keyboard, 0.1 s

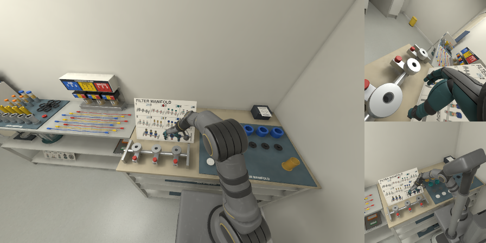R -61 614 433, 0 100 0, -98 0 20, 68, tips 13 -1 104, 17 79 105, 3 80 105. Base. Camera 1550, 0 73 69, 100 0 0

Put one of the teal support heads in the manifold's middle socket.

> d22 w7 e2
